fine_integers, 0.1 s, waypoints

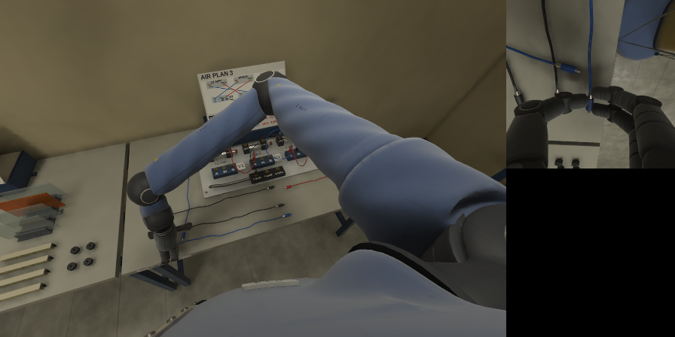R 437 209 21, 1 17 -99, -100 1 -1, 3, tips 0 -15 159, 15 9 160, -15 12 161. Base. Head -16 53. Camera 129 -23 828, 57 -17 -80, -28 -96 0
43748,20871,2090,-21189,21394,1709,323,0,-1504,15881,1517,906,15985,-1517,1233,16063,0,0,0,-2871,9290

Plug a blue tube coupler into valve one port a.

44472,20440,4662,-21423,21300,1640,0,0,-306,15177,1517,21,15491,-1517,33,15463,-1,3,2,-2717,9290
